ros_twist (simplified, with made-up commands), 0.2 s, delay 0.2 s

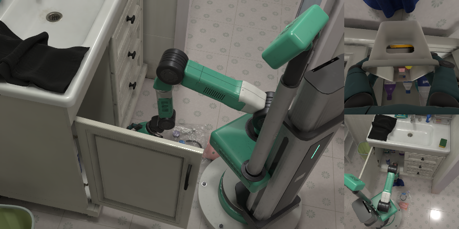R 440 382 216, 37 52 -77, -81 58 0, 82, tips 19 -50 148, 18 48 148, -18 48 147, -18 -50 147. Camera -491 870 1761, 49 -38 -79, -55 -83 6

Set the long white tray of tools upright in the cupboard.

twist: {linear: {x: 0.166, y: 0.179, z: 0.000}, angular: {x: 0.01, y: 0.01, z: -0.23}}
gripper: {position: 0.067}
thumb: {thumb_x: 0.000, thumb_y: 0.000, thumb_z: 0.000}
index: {index_x: 0.000, index_y: 0.000, index_z: 0.000}
middle: {middle_x: 0.000, middle_y: 0.000, middle_z: 0.000}
ring: {ring_x: 0.000, ring_y: 0.000, ring_z: 0.000}
